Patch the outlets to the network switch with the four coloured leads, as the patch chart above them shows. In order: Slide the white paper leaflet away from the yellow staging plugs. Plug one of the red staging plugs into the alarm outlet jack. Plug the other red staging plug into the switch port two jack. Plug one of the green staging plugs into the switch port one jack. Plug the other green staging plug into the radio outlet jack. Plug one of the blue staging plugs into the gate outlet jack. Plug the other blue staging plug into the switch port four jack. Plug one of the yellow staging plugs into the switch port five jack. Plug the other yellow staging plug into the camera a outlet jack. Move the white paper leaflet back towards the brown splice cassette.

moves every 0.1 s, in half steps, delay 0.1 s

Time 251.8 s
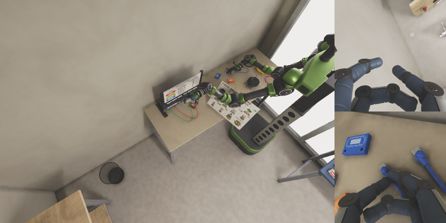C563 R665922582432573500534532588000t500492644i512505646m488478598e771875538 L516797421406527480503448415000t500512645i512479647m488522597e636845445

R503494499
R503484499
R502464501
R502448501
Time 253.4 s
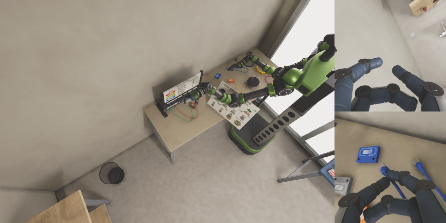C563 R665909582431573503535530589000t500491644i512504646m488478598e772876537 L516797421406527480503448415000t500512645i512479647m488522597e636845445

R526404501525516503500
R530388503529520505500
R533378505528524507500
R534376503528528507500
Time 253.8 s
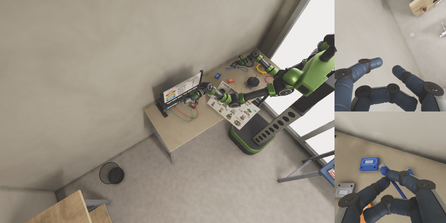C563 R669892583432570522544516588000t500491644i512504646m488478598e777878531 L516797421406527480503448415000t500512645i512479647m488522597e636845445

R532372502524530510500
R532372502522530510500
R530372503518530513500
R527374504517530515500
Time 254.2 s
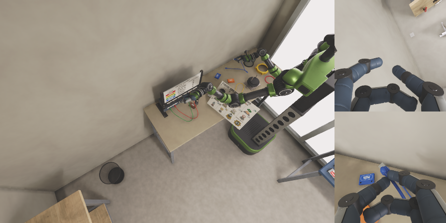C563 R675869584434561544559506580000t500491644i512504646m488478598e780880527 L516797421406527480503448415000t500512645i512479647m488522597e636845445

R525374503515530519500
R523372502512530521500
R521372502508530524500
R520370501508528526500
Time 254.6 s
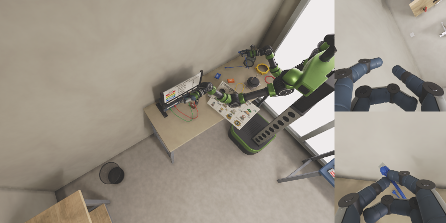C563 R679846586438550560572507569000t500491644i512504646m488478598e778880526 L516797421406527480503448415000t500512645i512479647m488522597e636845445

R519372502507528528500
R517372502504528529500
R517372502502526532500
R517370502501526534500
